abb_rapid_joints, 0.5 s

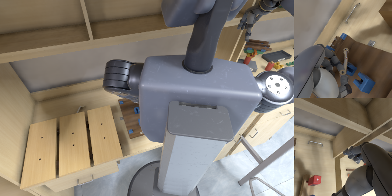R joints 112 63 -72 122 -93 98 -122, 446 -246 1287, 0 0 -100, 100 0 0, 96, tips 15 -12 123, 21 106 124, 4 106 125, -13 107 122, -28 104 102. L joints 36 1 -87 94 -13 -101 81, 417 -82 842, 19 16 -97, -98 -1 -20, 1, tips 20 -34 106, 18 -57 109, 6 -45 63, -10 -43 56, -22 -42 51. Torso joints 772. Base. Camera -339 81 1624, 68 10 -72, 14 -99 1
T_ROB_R: MoveAbsJ [112.1,62.9,-71.6,122.0,-93.0,97.9,-122.1], vmax, fine, tool0;
T_ROB_R: g_MoveTo 96.0;
T_ROB_R: Set_thumb [14.9,-12.0,123.1];
T_ROB_R: Set_index [21.1,105.6,124.2];
T_ROB_R: Set_middle [3.9,106.3,125.3];
T_ROB_R: Set_ring [-12.5,106.7,121.6];
T_ROB_R: Set_little [-28.1,104.4,102.2];
T_ROB_L: MoveAbsJ [35.8,1.0,-87.4,94.4,-13.4,-100.7,81.5], vmax, fine, tool0;
T_ROB_L: g_MoveTo 1.4;
T_ROB_L: Set_thumb [19.6,-34.4,105.7];
T_ROB_L: Set_index [18.4,-56.8,108.6];
T_ROB_L: Set_middle [6.1,-44.8,62.5];
T_ROB_L: Set_ring [-10.1,-43.4,55.6];
T_ROB_L: Set_little [-21.8,-41.8,51.0];
Set_torso [771.7];
Set_base [0.0,0.0,0.0];

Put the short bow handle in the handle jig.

T_ROB_R: MoveAbsJ [112.0,63.0,-71.6,122.2,-93.1,97.8,-122.1], vmax, fine, tool0;
T_ROB_L: MoveAbsJ [30.2,0.7,-85.7,93.5,-22.7,-101.1,99.5], vmax, fine, tool0;
T_ROB_L: g_MoveTo 0.0;
T_ROB_L: Set_thumb [20.4,-42.1,102.1];
T_ROB_L: Set_index [20.3,-48.7,104.1];
T_ROB_L: Set_middle [6.1,-44.8,62.4];
T_ROB_L: Set_ring [-10.2,-43.0,55.6];
T_ROB_L: Set_little [-21.2,-41.5,51.2];
